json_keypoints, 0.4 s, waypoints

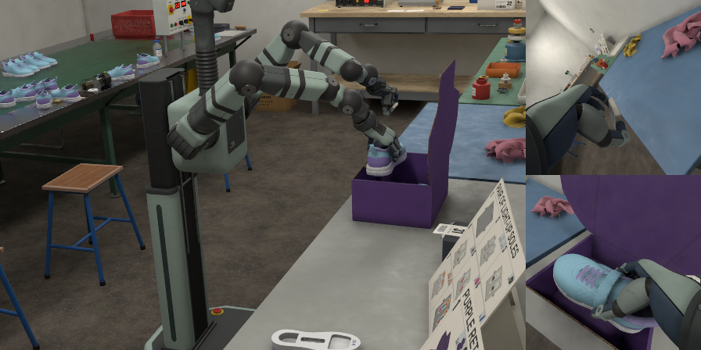R 594 -44 178, -15 49 -86, 98 -3 -19, 64, tips 12 2 105, 18 78 106, 4 80 106, -11 80 103. L 558 323 189, 11 20 -97, -26 -94 -22, 18, tips 14 -18 91, 14 -59 92, 5 -38 53, -9 -36 46. Base. Camera 959 -2017 843, -33 88 -34, 94 33 -6
{"right": {"points": [612.4, -102.9, 280.4, 552.9, -42.4, 185.8, 635.0, -45.0, 169.6], "thumb": [11.6, 2.3, 105.3], "index": [17.9, 77.5, 106.1], "middle": [3.8, 79.7, 106.3], "ring": [-10.6, 80.2, 102.8]}, "left": {"points": [545.1, 299.7, 306.0, 553.3, 305.7, 184.9, 563.2, 341.1, 193.2], "thumb": [13.8, -18.2, 90.7], "index": [14.1, -59.1, 91.7], "middle": [5.2, -37.8, 53.0], "ring": [-9.0, -36.3, 46.4]}, "base": [0.0, 0.0, 0.000]}

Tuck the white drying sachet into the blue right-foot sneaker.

{"right": {"points": [614.0, -103.7, 211.5, 561.0, -43.8, 115.5, 628.8, -45.4, 102.0], "thumb": [13.2, 32.3, 102.3], "index": [18.0, 61.7, 106.0], "middle": [3.9, 68.8, 106.4], "ring": [-10.6, 76.1, 103.1]}, "left": {"points": [545.0, 299.6, 306.1, 555.2, 312.6, 186.7, 561.2, 333.9, 191.6], "thumb": [13.3, -21.1, 89.8], "index": [14.3, -53.9, 90.1], "middle": [5.2, -37.9, 53.0], "ring": [-9.0, -36.3, 46.3]}}
